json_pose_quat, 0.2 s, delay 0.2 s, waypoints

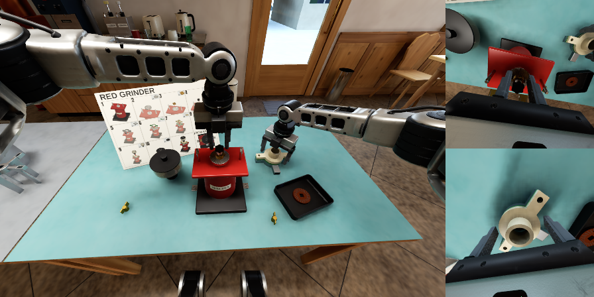R 539 -216 39, 0 0 -100, -67 -74 0, 96. L 427 10 209, 0 0 -100, 4 -100 0, 32. Base. Head 0 46. Camera 121 0 506, 70 0 -72, 0 -100 0
{"right": {"position": [0.539, -0.216, 0.039], "rotation": [0.001, -0.932, 0.361, -0.001], "gripper": 0.096}, "left": {"position": [0.427, 0.010, 0.209], "rotation": [0.001, 1.000, 0.020, -0.002], "gripper": 0.032}, "base": [0.000, 0.000, 0.000], "head": [-0.001, 0.798]}

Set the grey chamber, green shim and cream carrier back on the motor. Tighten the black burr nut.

{"right": {"position": [0.540, -0.216, 0.016], "rotation": [0.001, -0.933, 0.361, -0.002]}, "left": {"position": [0.436, 0.011, 0.210], "rotation": [0.001, 1.000, 0.021, -0.002]}}
